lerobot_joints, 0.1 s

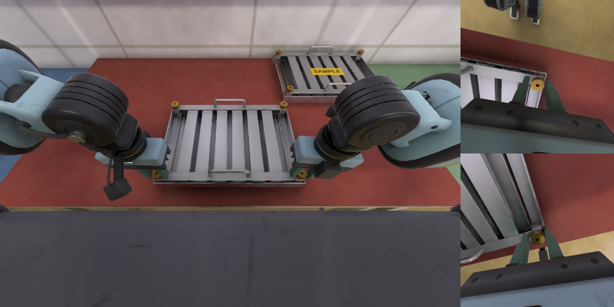R joints 102 50 -71 139 88 -100 93, 340 -180 58, 0 4 -100, -9 -100 -4, 32. L joints 139 48 -110 139 -85 77 -93, 339 184 62, -1 1 -100, 2 100 1, 31. Torso joints 383. Base. Head 0 60. Camera 190 0 418, 50 0 -87, 0 -100 0
{"right_j1.pos": 102.1, "right_j2.pos": 49.8, "right_j3.pos": -71.4, "right_j4.pos": 139.5, "right_j5.pos": 87.5, "right_j6.pos": -99.6, "right_j7.pos": 92.6, "right_grip.pos": 29, "left_j1.pos": 138.9, "left_j2.pos": 48.1, "left_j3.pos": -110.2, "left_j4.pos": 139.3, "left_j5.pos": -84.6, "left_j6.pos": 77.2, "left_j7.pos": -93.2, "left_grip.pos": 29, "t1.pos": 382.7, "forward.pos": 0.0, "left.pos": 0.0, "turn_left.pos": 0.0, "pan.pos": 0.0, "tilt.pos": 60.0}

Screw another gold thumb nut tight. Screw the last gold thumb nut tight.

{"right_j1.pos": 103.1, "right_j2.pos": 49.9, "right_j3.pos": -72.5, "right_j4.pos": 139.0, "right_j5.pos": 88.2, "right_j6.pos": -98.9, "right_j7.pos": 64.3, "right_grip.pos": 29, "left_j1.pos": 139.0, "left_j2.pos": 48.2, "left_j3.pos": -110.4, "left_j4.pos": 139.1, "left_j5.pos": -84.3, "left_j6.pos": 77.0, "left_j7.pos": -65.8, "left_grip.pos": 29, "t1.pos": 382.8, "forward.pos": 0.2, "left.pos": 0.1, "turn_left.pos": 0.0, "pan.pos": -0.1, "tilt.pos": 60.0}
